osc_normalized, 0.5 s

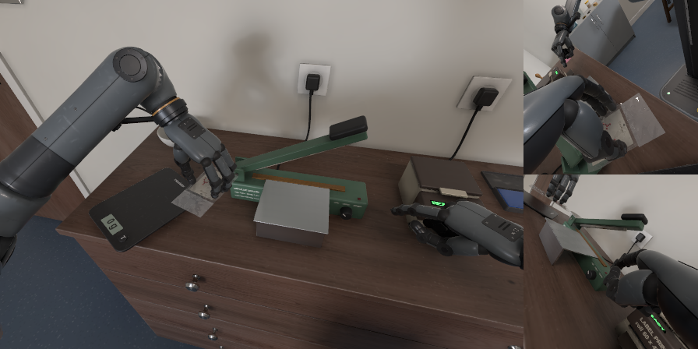R 448 -205 937, 31 30 -90, 67 61 43, 0, tips 35 77 94, 29 110 121, 6 40 65, -13 37 59. L 470 213 966, 0 -1 -100, 27 96 -1, 50, tips 16 -14 124, 26 -79 125, 6 -83 124, -15 -76 121. Camera 132 18 1324, 73 16 -67, 22 -98 0

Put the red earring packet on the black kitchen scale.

[0.000, 0.000, 0.000, 0.000, 0.000, 0.000, 1.00, 0.000, 0.000, 0.000, 0.000, 0.000, 0.000, 0.000, 0.000, 0.000, 0.000, 0.000, 0.000, 0.067, 0.694, -0.137, -0.005, -0.003, -0.302, 0.26, 0.000, 0.000, 0.000, 0.000, 0.000, 0.000, 0.000, 0.000, 0.000, 0.000, 0.000, 0.000]
